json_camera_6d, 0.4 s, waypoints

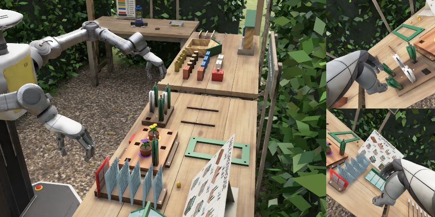R -283 144 1038, 1 88 48, 99 6 -13, 68, tips 12 9 134, 25 93 136, 6 93 136, -11 93 132. L -43 -174 1804, 1 87 49, -96 -12 23, 42, tips 14 -22 134, 25 -80 135, 6 -79 136, -11 -81 131. Base. Camera 926, -1 -88 -48
{"right": {"position": [-0.283, 0.144, 1.038], "rotation": [0.145, -0.477, 0.867, 0.989, 0.060, -0.133], "gripper": 0.068, "thumb": [0.012, 0.009, 0.134], "index": [0.025, 0.093, 0.136], "middle": [0.006, 0.093, 0.136], "ring": [-0.011, 0.093, 0.132]}, "left": {"position": [-0.043, -0.174, 1.804], "rotation": [-0.264, 0.473, -0.840, -0.964, -0.121, 0.235], "gripper": 0.042, "thumb": [0.014, -0.022, 0.134], "index": [0.025, -0.080, 0.135], "middle": [0.006, -0.079, 0.136], "ring": [-0.011, -0.081, 0.131]}, "base": [0.000, 0.000, 0.000]}

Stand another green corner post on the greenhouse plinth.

{"right": {"position": [-0.283, 0.144, 1.038], "rotation": [0.145, -0.477, 0.867, 0.989, 0.060, -0.133], "gripper": 0.068, "thumb": [0.012, 0.009, 0.134], "index": [0.025, 0.093, 0.136], "middle": [0.006, 0.093, 0.136], "ring": [-0.011, 0.093, 0.131]}, "left": {"position": [-0.043, -0.131, 1.826], "rotation": [-0.264, 0.463, -0.846, -0.964, -0.119, 0.236], "gripper": 0.036, "thumb": [0.015, -0.026, 0.134], "index": [0.025, -0.077, 0.135], "middle": [0.006, -0.075, 0.136], "ring": [-0.011, -0.077, 0.131]}, "base": [0.000, 0.000, 0.000]}
